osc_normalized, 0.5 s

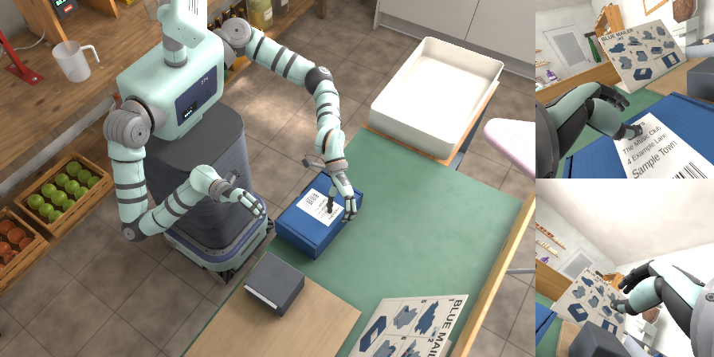R 527 -214 178, 91 -2 -42, 41 -14 90, 22, tips 13 22 105, 18 56 105, 3 57 105. L 667 -54 94, 12 -54 -84, -95 19 -26, 40, tips 14 -14 105, 18 -66 105, 4 -66 105. Base. Camera 946 -634 1175, -39 43 -82, 80 60 -6

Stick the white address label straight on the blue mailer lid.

[-0.002, -0.002, 0.001, 0.000, 0.000, 0.000, -1.00, -0.001, -0.164, -0.005, 0.000, 0.161, 0.002, 0.000, 0.167, 0.001, -0.253, 0.375, 0.340, 0.133, 0.126, -0.029, -1.00, 0.019, 0.091, -0.010, 0.001, -0.116, -0.004, 0.000, -0.119, 0.001, 0.000, 0.000, 0.000]
